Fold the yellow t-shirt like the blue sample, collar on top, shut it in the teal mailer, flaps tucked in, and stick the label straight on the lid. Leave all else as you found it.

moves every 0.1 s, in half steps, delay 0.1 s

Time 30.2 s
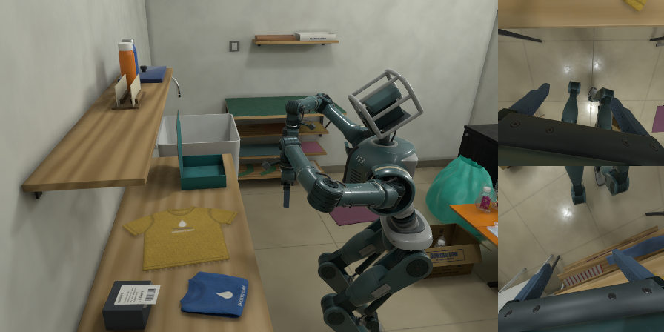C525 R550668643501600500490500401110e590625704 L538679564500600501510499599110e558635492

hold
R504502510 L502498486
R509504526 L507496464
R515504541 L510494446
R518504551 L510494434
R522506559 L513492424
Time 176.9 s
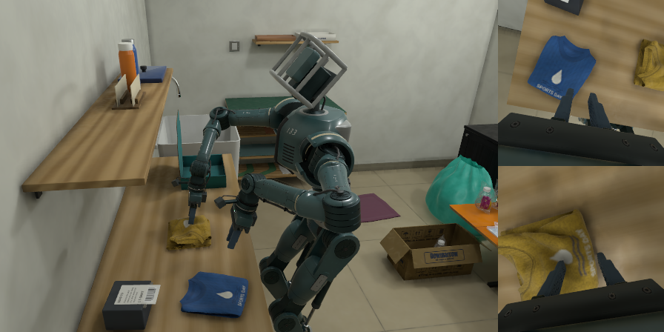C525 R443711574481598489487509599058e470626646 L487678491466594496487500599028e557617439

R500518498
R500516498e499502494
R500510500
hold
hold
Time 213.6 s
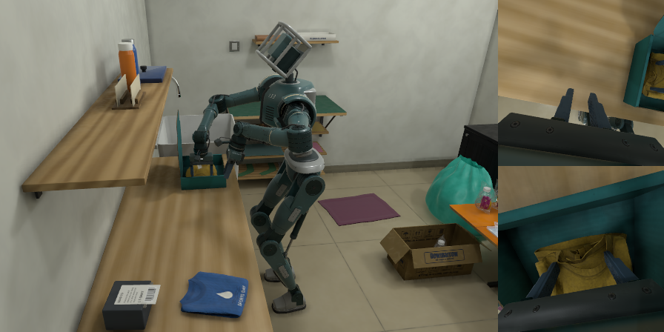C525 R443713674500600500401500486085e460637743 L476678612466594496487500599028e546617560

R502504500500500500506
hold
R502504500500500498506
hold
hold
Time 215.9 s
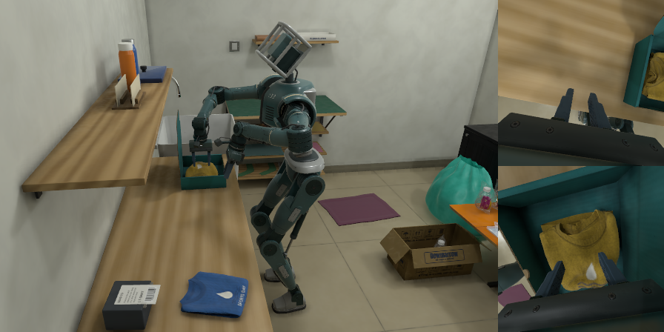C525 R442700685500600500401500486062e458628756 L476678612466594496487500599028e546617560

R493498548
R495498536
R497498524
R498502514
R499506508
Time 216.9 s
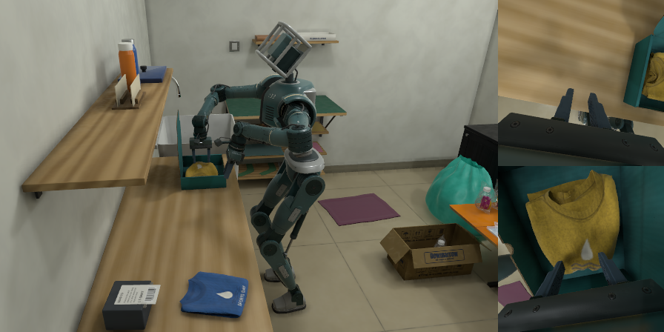C525 R440702697500600500401500486062e460628767 L476678612466594496487500599028e546617560

R500526502
R500526502
R500526502
R500526502
R500522502
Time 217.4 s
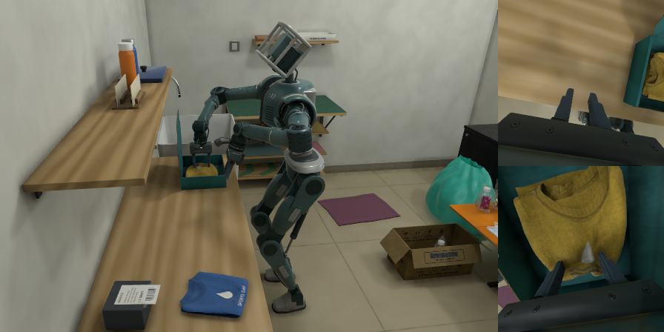C525 R440709698500600500401500486062e460632766 L476678612466594496487500599028e546617560

R500520500
R500518500
hold
hold
hold
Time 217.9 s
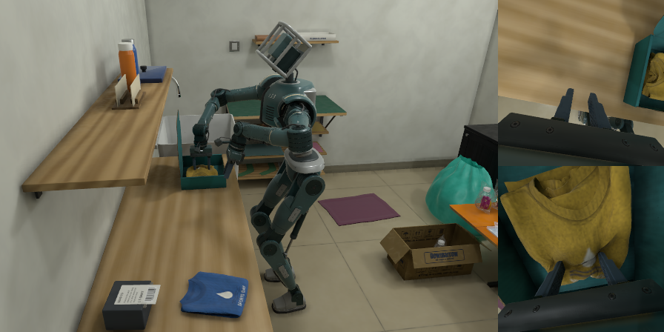C525 R440713698500600500401500486062e460634766 L476678612466594496487500599028e546617560

R500508502500500500505
R499506504500500500510
hold
R499508506500500500515
hold
R501506506502500500513
R501506506
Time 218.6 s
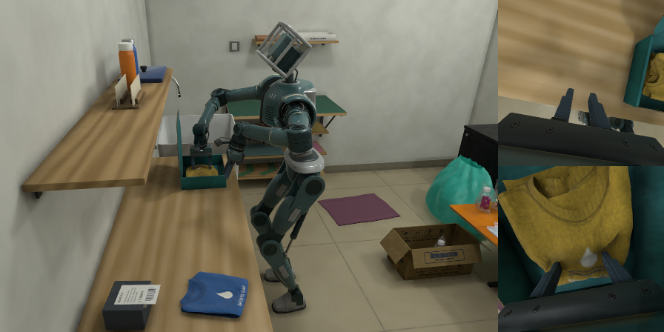C525 R440713699500600499401499486076e460634766 L476678612466594496487500599028e546617560

R501506506500500498506
R499506506
R499506506500500500506
R499506506
R501506506
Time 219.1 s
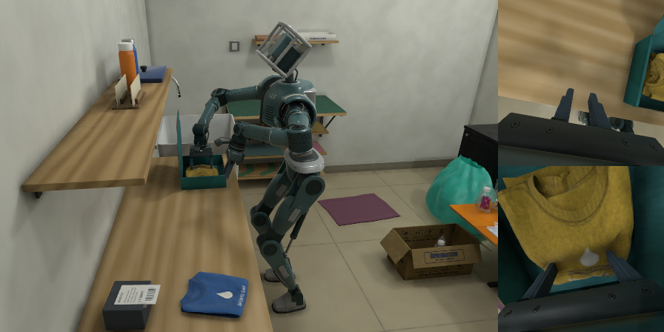C525 R440713699500600499401500486091e461634767 L476678612466594496487500599028e546617560

R499506506
R499506506
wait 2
R499504504
R499496504
R499486506
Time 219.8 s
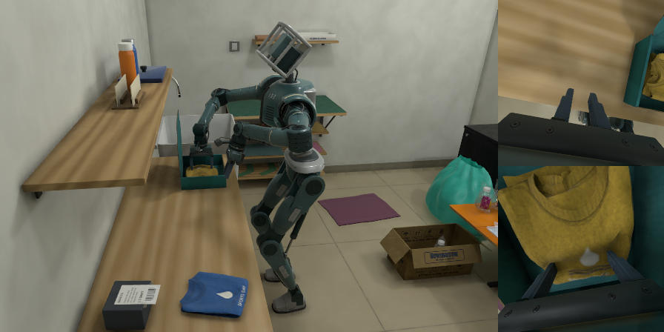C525 R440713700500600499401500486091e461634768 L476678612466594496487500599028e546617560

R499476504
R502468502
R502464500
R500462500
R500462500
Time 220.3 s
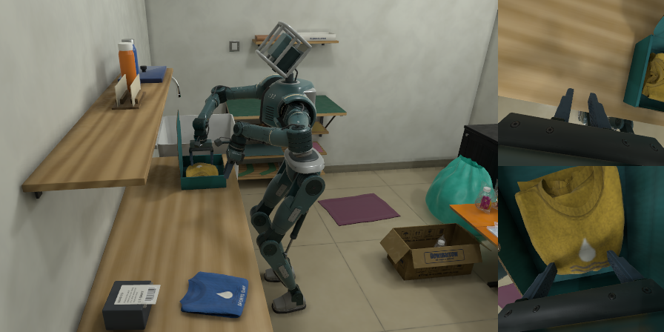C525 R440705700500600500401500486092e460630769 L476678612466594496487500599028e546617560

R500462500
R500464502
R500468502500500500460
R501472504500500500460
R501474508498500500460
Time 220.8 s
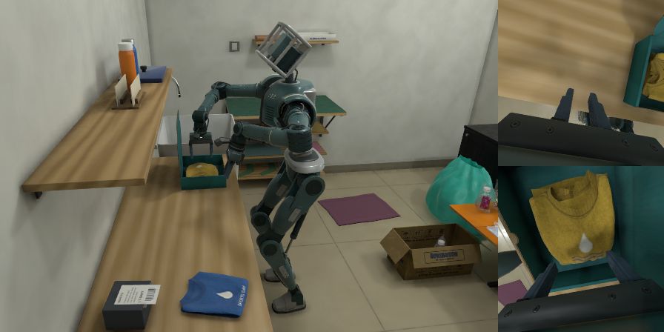C525 R440695701500600499401500486084e460625771 L476678612466594496487500599028e546617560

R500474514496500499460
R499472520494500499460
R498474526492500497500
R499474532490500497500e518486547
R499474536488500498500
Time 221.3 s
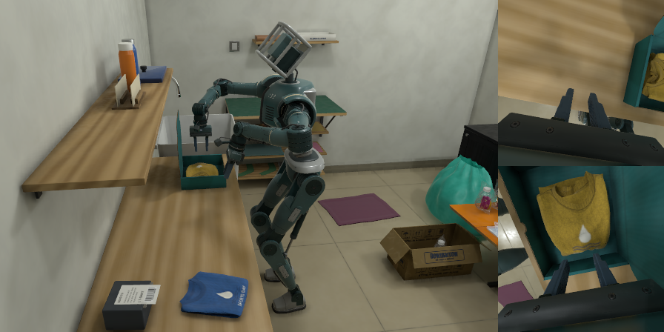C525 R440688706501600494401500486039e463622778 L476678612466594496487500599028e546617560

R499474538488500498500
R500476540488500498500
R500476542486500498500
R498476542486500498500
R498478542486500498500
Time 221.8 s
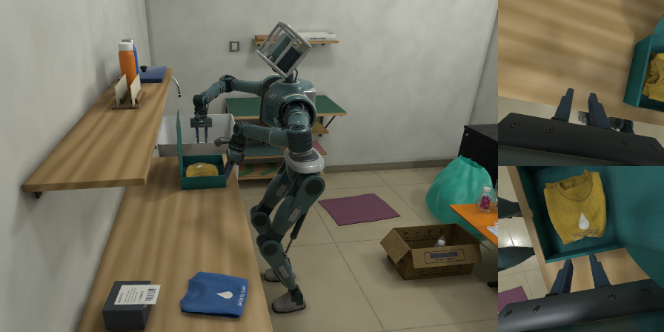C525 R440681717502598482401500486031e470620792 L476678612466594496487500599028e546617560

R500480540486500498500
R501482538488500496500
R499482536490500497500
R497482534490500499500
R498484528490500499500
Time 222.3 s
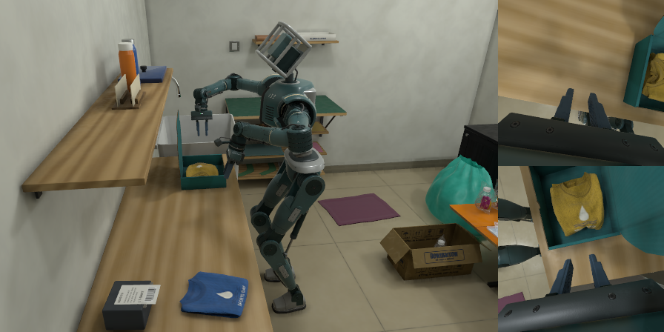C525 R440676728504595471401500486031e479621804 L476678612466594496487500599028e546617560

R499486522492500499500
R500492512
hold
hold
hold
hold
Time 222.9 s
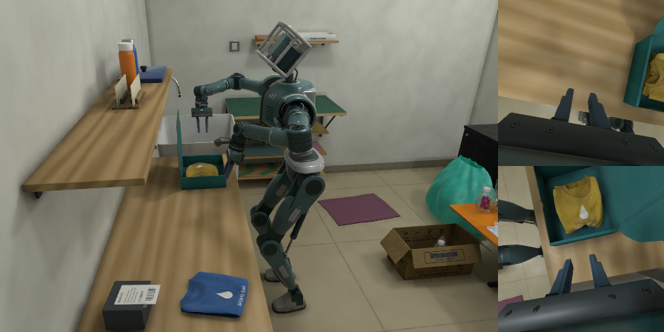C525 R440673731505594466401500486031e484621808 L476678612466594496487500599028e546617560

hold
R498500500
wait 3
R498490500494500499500
R496480497488500498500
R497472495484500498500
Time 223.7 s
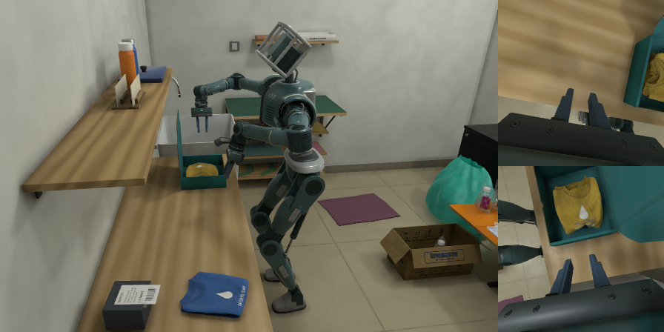C525 R439672731505593465401500486031e484621809 L476678612466594496487500599028e546617560

R497468495480500497500
R495464495478500497500
R495462495476500497500
R495460493476500497500
R495458493476500497500
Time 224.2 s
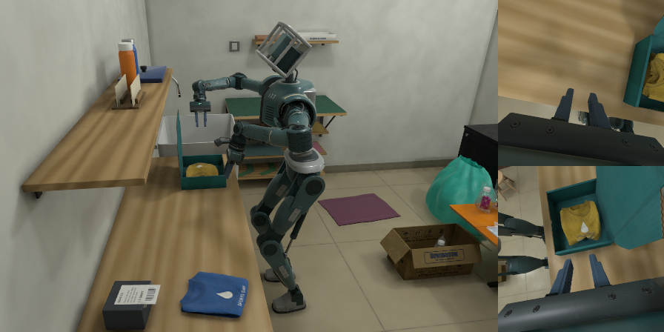C525 R438664730507586450401500486031e487621811 L476678612466594496487500599028e546617560

R495456493474500496500e509494509
R495456495474500496500
R493458495474500496500
R493462495474500496500
R491466495476500497500
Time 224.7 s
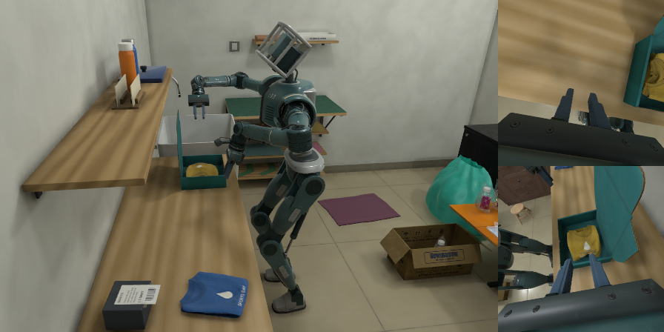C525 R437651728510570429401500486031e489621813 L476678612466594496487500599028e546617560

R491468495478500497500
R491474495480500497500
R491480495482500497500
R487484494484500498500
R483488492484500498500
